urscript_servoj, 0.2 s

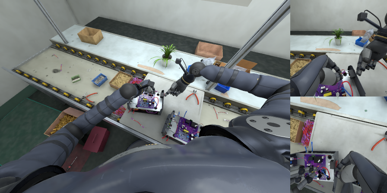R joints 46 71 -66 114 90 -63 94, 398 -220 204, -31 80 -52, 42 -37 -83, 0, tips 15 40 124, 17 52 126, 7 44 68, -9 41 60, -21 40 55. L joints 36 13 -63 110 23 -65 71, 427 -144 222, -15 -55 -82, -96 27 0, 0, tips 15 -40 125, 16 -55 126, 6 -45 63, -10 -42 56, -22 -42 51. Torso joints 760. Base. Head -13 60. Camera 115 -15 730, 49 -11 -86, -23 -97 0
servoj([0.7960, 1.2457, -1.1517, 1.9939, 1.5700, -1.0975, 1.6373]) # right
rq_move(255) # right
set_thumb([0.015, 0.040, 0.124]) # right
set_index([0.017, 0.052, 0.126]) # right
set_middle([0.007, 0.044, 0.068]) # right
set_ring([-0.009, 0.041, 0.060]) # right
set_little([-0.021, 0.040, 0.055]) # right
servoj([0.6197, 0.2278, -1.1052, 1.9222, 0.3990, -1.1416, 1.2307]) # left
rq_move(255) # left
set_thumb([0.015, -0.040, 0.125]) # left
set_index([0.016, -0.055, 0.126]) # left
set_middle([0.006, -0.045, 0.063]) # left
set_ring([-0.010, -0.042, 0.056]) # left
set_little([-0.022, -0.042, 0.051]) # left
set_torso([0.760])
set_base([0.000, 0.000, 0.0000])
set_head([-0.2288, 1.0409])

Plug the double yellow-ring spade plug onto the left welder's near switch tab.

servoj([0.7989, 1.2428, -1.1530, 1.9978, 1.5619, -1.1037, 1.6473]) # right
set_thumb([0.016, 0.044, 0.123]) # right
set_index([0.017, 0.048, 0.124]) # right
set_ring([-0.010, 0.041, 0.060]) # right
servoj([0.6671, 0.1769, -1.1698, 1.9062, 0.3147, -1.2579, 1.2095]) # left
set_thumb([0.016, -0.054, 0.120]) # left
set_index([0.018, -0.041, 0.121]) # left
set_middle([0.006, -0.045, 0.062]) # left
set_ring([-0.011, -0.042, 0.056]) # left
set_little([-0.022, -0.042, 0.052]) # left
set_base([0.000, 0.000, 0.0006])
